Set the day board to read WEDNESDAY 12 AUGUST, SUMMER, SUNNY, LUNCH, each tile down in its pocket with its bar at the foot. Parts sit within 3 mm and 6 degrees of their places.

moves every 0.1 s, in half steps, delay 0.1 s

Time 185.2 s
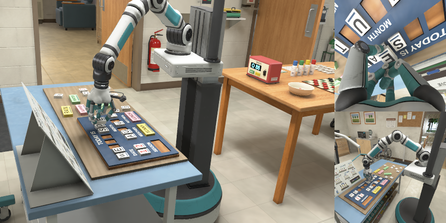C522 R436650595491599505411494455035t500463646i480507593m511516648r488516648l513504622e483525663

R533504442
R522512461
R513512479
R506508492
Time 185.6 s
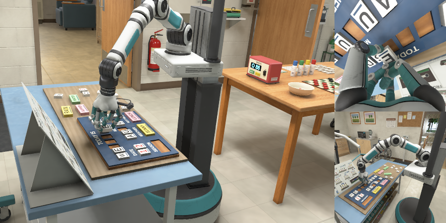C522 R444652580490599505411494455035t500463646i480507593m511516648r488516648l513504622e487534655

hold
R502500502
hold
hold
hold
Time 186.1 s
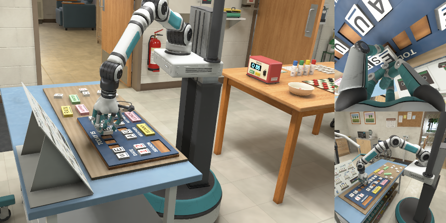C522 R444653579490599505411493455035t500463646i480507593m511516648r488516648l513504622e487535655

hold
hold
R500496504
R500496506
R500496504500500502500
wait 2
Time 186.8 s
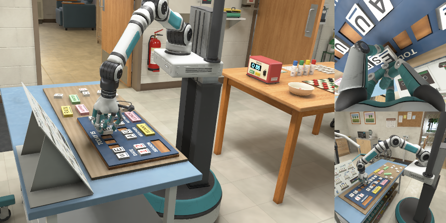C522 R444652580490599505411493455035t500463646i480507593m511516648r488516648l513504622e487534655

R502508504498498502500
R502518504496496504500
R502520504
R502512502498500502500
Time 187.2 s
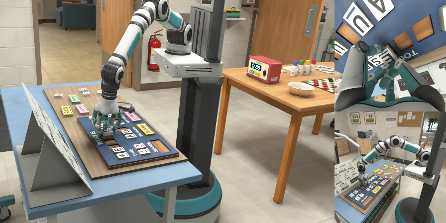C522 R444655580488599503412491454035t500463646i480507593m511516648r488516648l513504622e487535655

R504506502
R506502502
R502500502498500492500
R498502504493500486500
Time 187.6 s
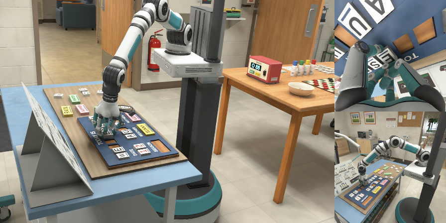C522 R445657580488599503412490454035t500463646i480507593m511516648r488516648l513504622e487536654

R496504504495500482500
R496502504497500484500
R498500502499500490500
Rt500501501m500499499r502498498
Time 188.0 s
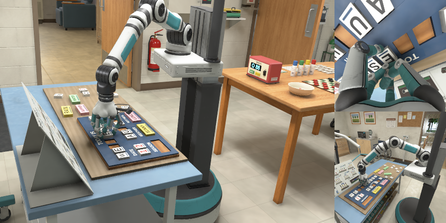C522 R444658580498600500411498454035t500463646i480507593m511516647r488516648l513504622e484537655

R500500502500500498500t500502501
Rt500504500
Rt500507499
Rt500509497
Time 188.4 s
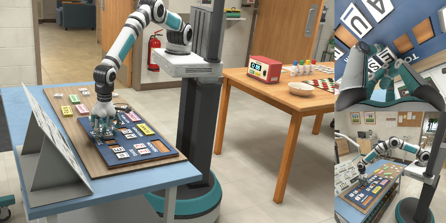C522 R444658580501600500411501454036t500461648i480507593m511516647r489516647l513504622e483538655

Rt500493499m503504500r498503500
Rm503503500r497503500
Rt500491499m503503500r497503500
Rt500490500m503504500
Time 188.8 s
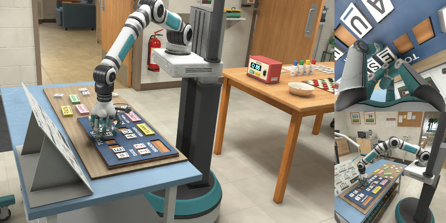C522 R444658580501600500411500454043t500456647i480507593m513518646r488518646l513504622e483538655

Rt500495500m504505501r497503499
Rt500499501m503505502r497504500
Rm501502502
Rm499499501r500501501
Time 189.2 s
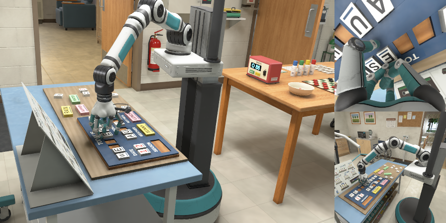C522 R444658580500600500411500454052t500450647i480507593m515521647r485521646l513504622e483538655

Rm497497500
Rm497497500
R502498504m496497500
hold
Rm499500500
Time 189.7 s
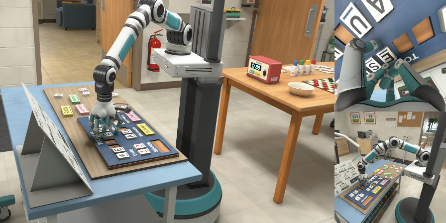C522 R444658580500600500411500454049t500451648i480507593m512518647r485522647l513504622e483537655

Rm502503500
R500488504m503503500
R496476508m504502499
R485466525500502500500t500501500m503502500
R470464546500504500500
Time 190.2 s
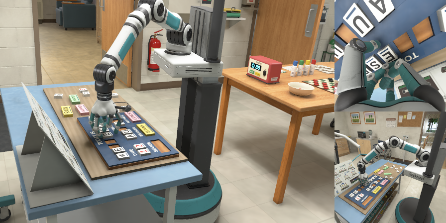C522 R444656580500600500411500454050t500451648i480507593m514520647r485522647l513504622e483536656

R450476573500508500500t500502499r499500500
R435488596500510500500
R428496608500510500500
R426498608500512500500
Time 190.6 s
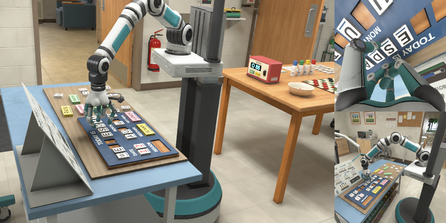C522 R432651597501600500409500459050t500453647i480507593m515521647r485522647l513504622e477526666

R426498608500512502500
R426498608502510502500
R426498610502510500500
R426498610500512500500
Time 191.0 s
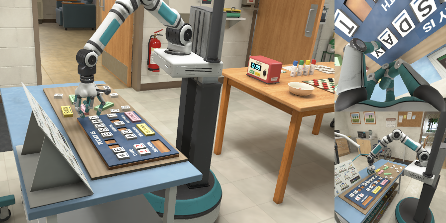C522 R418651617500600500406500466050t500453647i480507593m515521647r484522647l513504622e471522674

R426496610500512500500
R428498608502512500500
R428498608502510502500
R426498608500510502500
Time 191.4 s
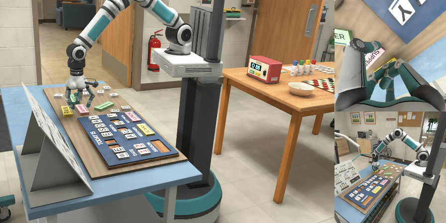C522 R400651643501600500403501475050t500453647i480507593m515521647r484522647l513504622e461520688

R426498610500512500500
R426498610500512500500
R426498608500512502500
R428498606502510502500
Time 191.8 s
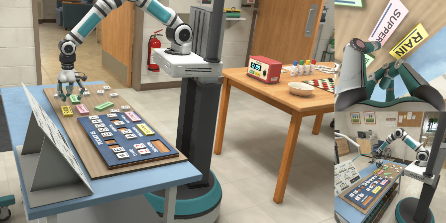C522 R385651663501600499402501482050t500453647i480507593m515521647r484522647l513504622e455522697

R430498604502510500500
R433498600500510500500
R441502587500510502500
R452506573500508502500
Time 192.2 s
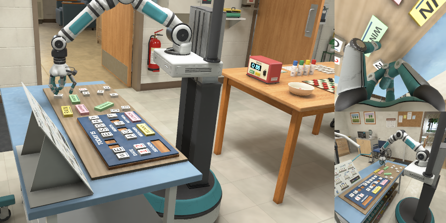C522 R370651685501600500401501490050t500453647i480507593m515521647r484522647l513504622e448526707

R465514552
R476520535502504500500
R487518521
R495508510
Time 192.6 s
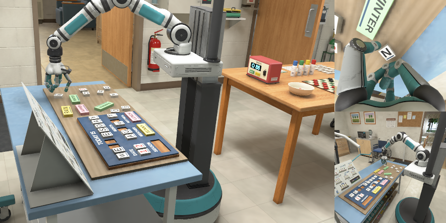C522 R362654697501600500400501494050t500453647i480507593m515521647r484522647l513504622e443532713

R500502504
hold
hold
hold
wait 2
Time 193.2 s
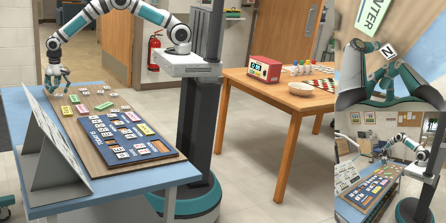C522 R361656698500600500400500495050t500453647i480507593m515521647r484522647l513504622e442534713

hold
R502498500
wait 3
R502510502498502500500
R502522502498504500500
R502526502500504500500
R502520500
